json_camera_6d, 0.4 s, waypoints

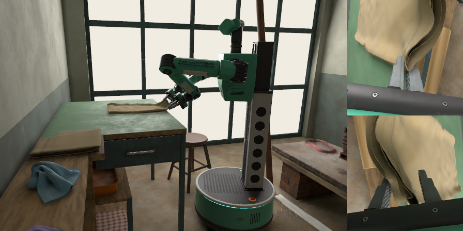R -70 -86 1952, -64 66 -40, -54 -75 -37, 44. L -27 -59 1827, -84 49 24, 55 76 36, 5. Base. Camera 1225, 1 -97 -25
{"right": {"position": [-0.070, -0.086, 1.952], "rotation": [0.545, 0.019, -0.838, -0.543, -0.754, -0.370], "gripper": 0.044}, "left": {"position": [-0.027, -0.059, 1.827], "rotation": [0.005, -0.433, 0.901, 0.547, 0.756, 0.360], "gripper": 0.005}, "base": [0.000, 0.000, 0.000]}

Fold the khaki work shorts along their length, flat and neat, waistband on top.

{"right": {"position": [-0.070, -0.095, 1.950], "rotation": [0.546, 0.025, -0.837, -0.538, -0.755, -0.374], "gripper": 0.038}, "left": {"position": [-0.027, -0.059, 1.827], "rotation": [0.003, -0.431, 0.903, 0.551, 0.754, 0.358], "gripper": 0.000}, "base": [0.000, 0.000, 0.000]}
